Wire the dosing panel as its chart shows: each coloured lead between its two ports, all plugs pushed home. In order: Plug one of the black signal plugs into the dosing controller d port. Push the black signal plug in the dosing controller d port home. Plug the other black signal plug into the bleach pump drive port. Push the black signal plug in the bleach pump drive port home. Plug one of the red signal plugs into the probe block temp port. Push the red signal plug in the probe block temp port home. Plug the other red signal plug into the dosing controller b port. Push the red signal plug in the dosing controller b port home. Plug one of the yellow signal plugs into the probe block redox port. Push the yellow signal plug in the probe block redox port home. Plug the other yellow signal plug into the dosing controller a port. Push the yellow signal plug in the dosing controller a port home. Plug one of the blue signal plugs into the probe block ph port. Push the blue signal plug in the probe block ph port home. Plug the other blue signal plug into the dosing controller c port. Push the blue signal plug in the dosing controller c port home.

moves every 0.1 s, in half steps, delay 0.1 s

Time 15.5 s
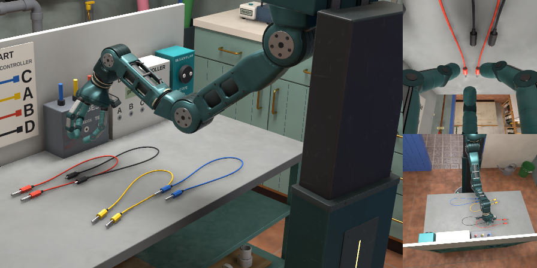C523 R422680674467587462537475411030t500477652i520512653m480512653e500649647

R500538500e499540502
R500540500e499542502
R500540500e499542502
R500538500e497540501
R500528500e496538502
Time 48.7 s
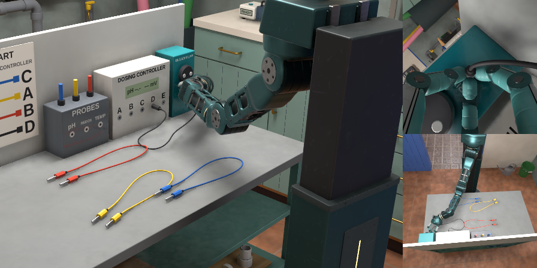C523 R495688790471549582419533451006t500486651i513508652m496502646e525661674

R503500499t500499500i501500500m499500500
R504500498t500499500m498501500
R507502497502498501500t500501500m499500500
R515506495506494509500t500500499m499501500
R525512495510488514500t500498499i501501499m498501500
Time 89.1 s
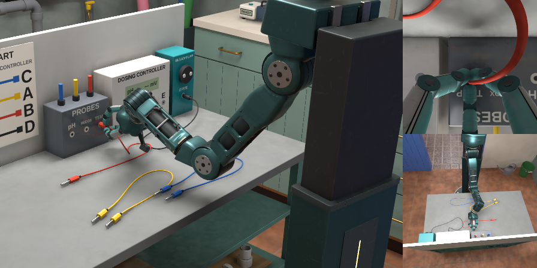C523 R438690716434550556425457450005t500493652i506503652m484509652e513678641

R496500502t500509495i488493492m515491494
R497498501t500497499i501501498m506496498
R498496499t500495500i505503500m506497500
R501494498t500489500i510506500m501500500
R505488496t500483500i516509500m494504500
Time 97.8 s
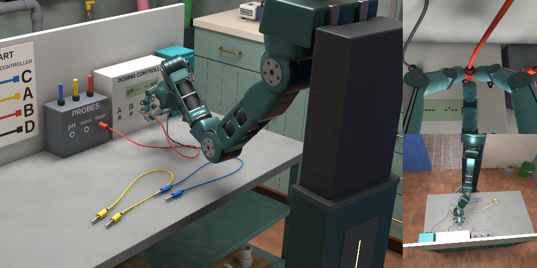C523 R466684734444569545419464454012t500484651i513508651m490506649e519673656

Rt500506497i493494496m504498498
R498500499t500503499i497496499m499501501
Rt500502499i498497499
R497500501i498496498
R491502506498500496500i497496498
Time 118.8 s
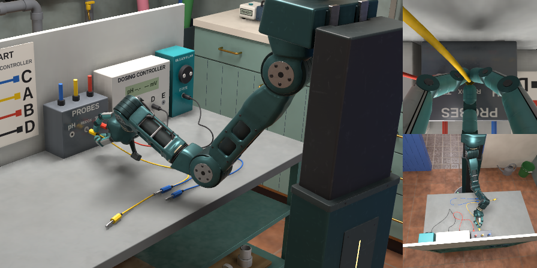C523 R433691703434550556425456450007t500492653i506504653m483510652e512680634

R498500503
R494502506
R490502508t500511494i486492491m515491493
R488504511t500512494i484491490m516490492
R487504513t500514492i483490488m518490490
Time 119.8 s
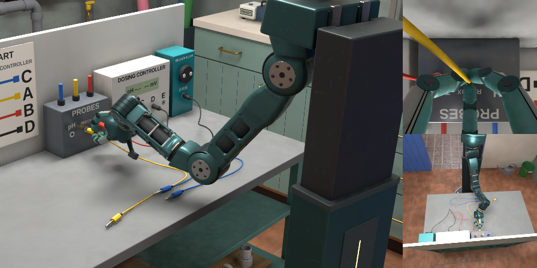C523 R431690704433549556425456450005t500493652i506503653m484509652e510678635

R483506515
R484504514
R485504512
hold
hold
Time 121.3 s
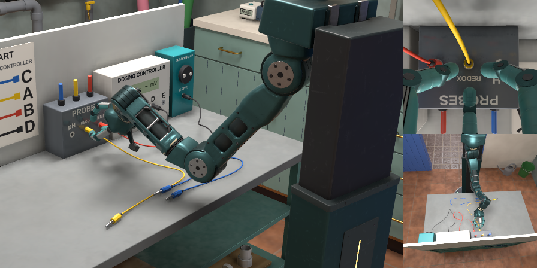C523 R431685704434550555425457449034t500475652i522513652m478512652e509677636

R537454443502474494500t500503499i496498499m504497499
R530476441503466492500t500501500i499500501m501500501
R522496443502462489500i500500501
R518504445503462488500m499501501
R516506446503460488500
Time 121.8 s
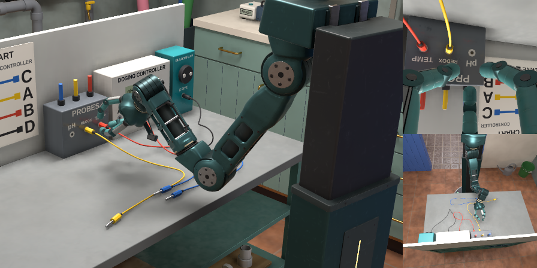C523 R440675688425555537439463430031t500476653i520512653m480512653e515681633

R517508444502460489500
R518510443501462491500
R518510443501462491500
R516512441500462488500
R516512441500462488500
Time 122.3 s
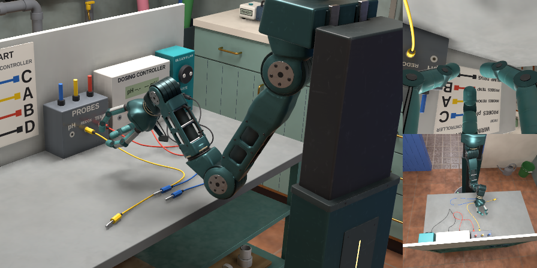C523 R444678672422562511463469412031t500476653i521512653m480512653e522685630

R516514441500460488500
R518514443501460491500
R517514444501462491500
R515516443501462491500
R513516442501460491500
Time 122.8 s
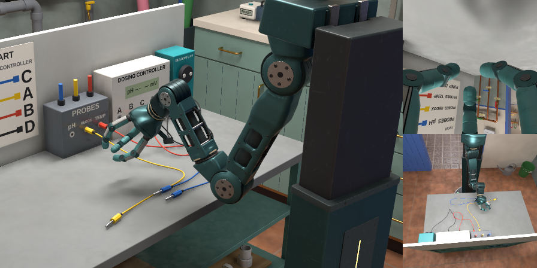C523 R448682657429569486492473404031t500476653i521512653m480512653e526687628

R515516443502460489500
R515516443502462489500
R515516443501462491500
R515516443501462491500
R515514443501460491500
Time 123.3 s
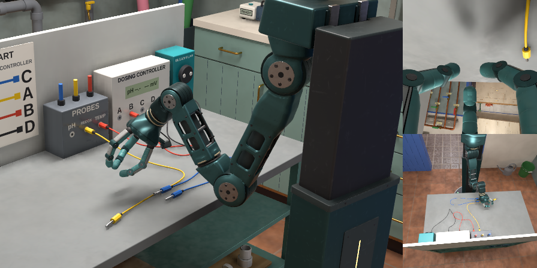C523 R452686642442574467520474406031t500476653i521512653m480512653e528688626

R515516443501460491500
R515516443499460490500
R517516444501462491500
R515512450500464493500
R512512458500472493500
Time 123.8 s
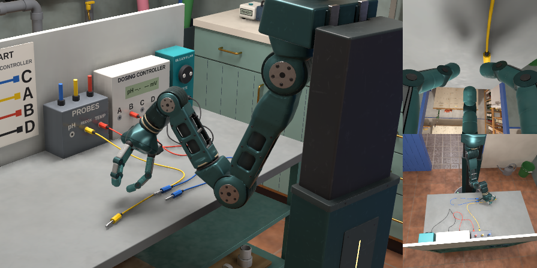C523 R457690626465579450552472419031t500476653i521512653m480512653e528688624

R507508471500480496500
R504504483
R500500496500496500500
R502500501
hold
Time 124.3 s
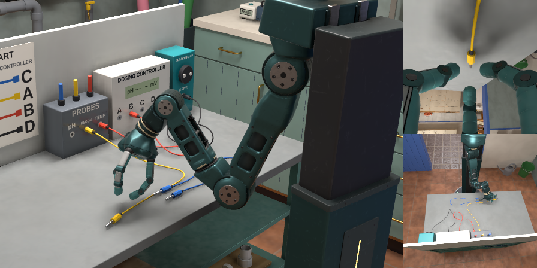C523 R459692620474580446561470426031t500476653i521512653m480512653e527688623

R501502498497500501500
R496508491493502503500
R493518481490502505500
R490528475483502508500
R491534470480502509500
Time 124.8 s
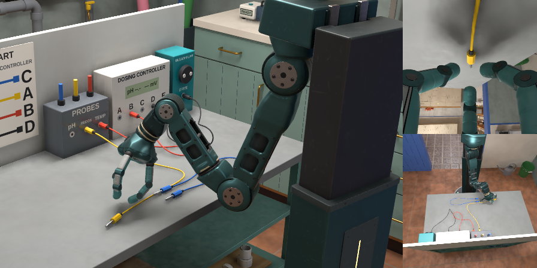C523 R458694618472576442561468428031t500476653i521512653m480512653e530689622

R492536476483504508500
R493536481490502505500
R496532488
R497526493
R499514497
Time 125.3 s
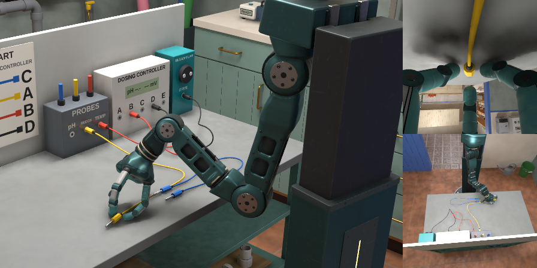C523 R456702612467568435562463431030t500478652i521512653m480512653e538691619

R501510498
Rt500497501
Rt500496501
Rt500500501i499499500m504498499
Rt500504501i497498500m505497499
R501508498t500507501
Rt500503501i497498501m504498500
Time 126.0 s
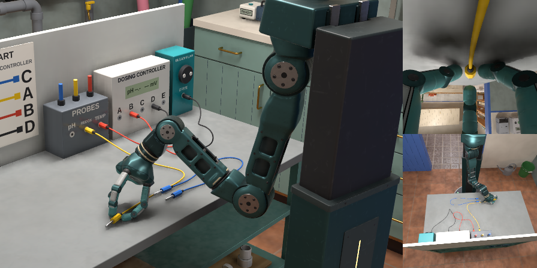C523 R456703612466568435562464430026t500480651i518511652m481511653e539691619

Rt500502501i497499501m504498500
R501504498500500500500t500498501i502501501
R499500497t500503499i497498498m503498498
R498478499t500506497i493496496m507496496
R498448503500502500500t500509496i489493494m509495494
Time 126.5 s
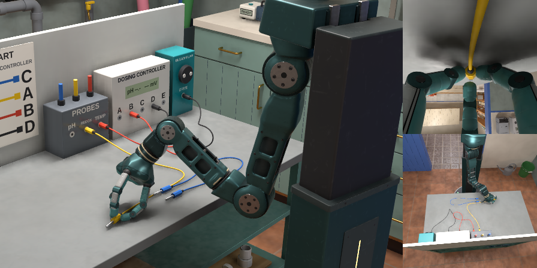C523 R456703612466568435562464430015t500485652i515509652m487508652e539691618

R499422523500510500500t500505497i493496496m504498497
R501414543500520500500t500502499i497498498m497502501
R502430563500530500500t500503499i496498498m496502503
R503454573500536500500t500504498i495497497m498501501
R506476580501538498500t500505497i493496497m502499499
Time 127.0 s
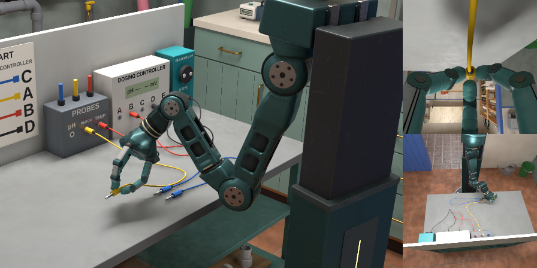C523 R455686620458568440552464423011t500486652i515508651m491505649e530689623

R506484580500540500500t500504498i495497498m501499500
R508488581500540500500t500503499i496498499m499500501
R508490581500540500500t500502499m498501501
R508490581501540498500
R508490581501540498500
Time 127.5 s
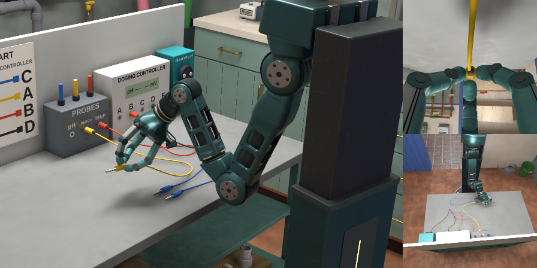C523 R457681642440568458522464409011t500486652i515509652m491505650e529688628

R508490581502540501500t500504499
R508492581502540501500
R508494581500540500500
R505494581500540500500
R505494581500540500500
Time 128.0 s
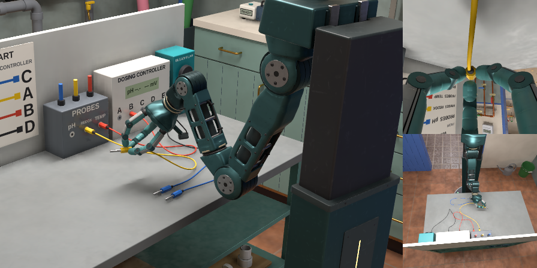C523 R459679663429568482489464407012t500486652i515509652m490506650e528687633

R506496580503540499500
R507496583503542499500
R507498583503540499500i495497497m501499500
R508498581500540500500
R508500581500540500500
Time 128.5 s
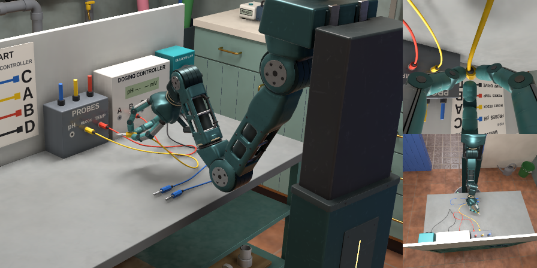C523 R460678685427568509457465417012t500486652i515508652m490506650e525684638

R506500580500540500500i496497498
R506500580500540500500
R505502581500542500500t500504498i494496497m501500499
R501506584500540500500i495497498
R490520586500536500500t500505498i494496497
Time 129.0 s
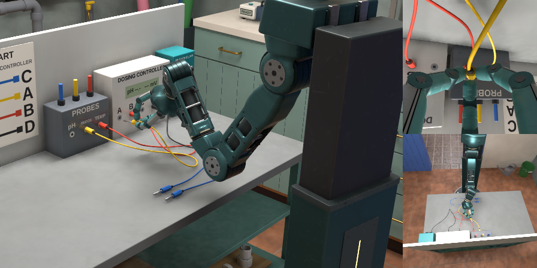C523 R462678707435568533431464438011t500486652i515508652m491505650e520680645

R479532584500532500500t500506497i492495496m502499499
R475536565500520500500i491495496m503498499
R475532539500510500500t500507497i490494495m504498498
R485520516t500508496i489493494m504498498
hold
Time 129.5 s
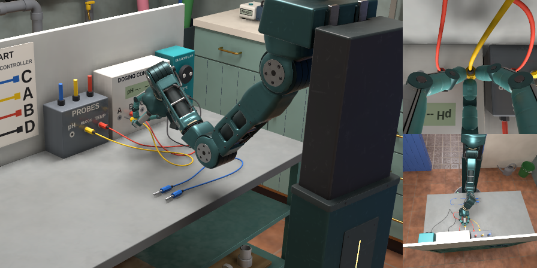C523 R458686726444568547418464455008t500487652i514508652m494503648e515674651

Rt500507497i491495495m499500500
Rt500505497i493496496m498501501
R498502499
R494504506501504503500t500504499i495497498m497502502
R488506511502506504500t500503499i496497498m497502502
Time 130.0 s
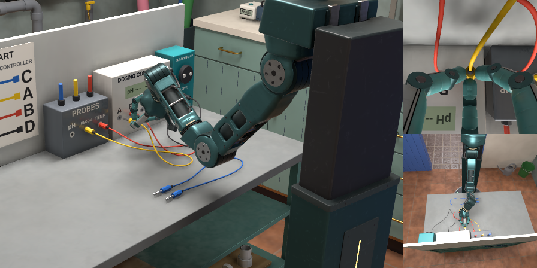C523 R457686726444568547418464455008t500486651i514508651m494504648e515674651

R483504515502506504500
R481502514
R481500514i496497498
R485500512502500501500
R490500508
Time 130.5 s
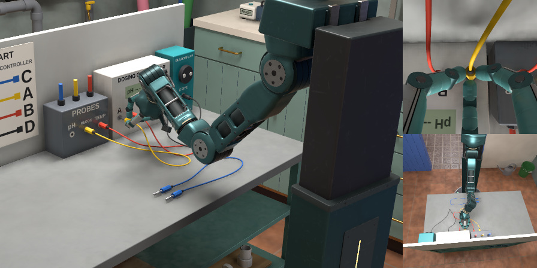C523 R453687730444566550418462458011t500486652i515508652m491505650e513672653

R494498506
R495498504
R495500504
R495502504
R495500504t500505498i495496497m501500499
